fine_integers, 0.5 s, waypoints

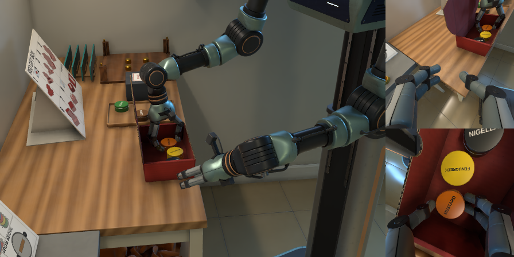R 390 -313 25, -13 14 -98, 98 14 -11, 51, tips 0 -35 145, 12 34 146, -12 33 146. L 486 44 144, 29 -73 -62, -96 -23 -17, 34, tips 0 26 146, 12 -25 147, -12 -25 147. Base. Camera 922 894 834, -40 -77 -50, -89 46 0
38966,-31276,2485,-19402,-22204,-228,5145,0,-3477,14531,1151,3434,14635,-1151,3321,14572,48598,4355,14447,19072,-16303,10800,3425,0,2631,14558,1151,-2468,14699,-1152,-2540,14661,0,0,0

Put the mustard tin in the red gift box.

38966,-31276,4485,-19394,-22188,-225,5469,0,-3599,14532,1151,3481,14636,-1152,3665,14598,48611,4351,14408,19096,-16319,10706,3458,0,2727,14620,1151,-2477,14693,-1151,-2617,14681,-1,-1,6
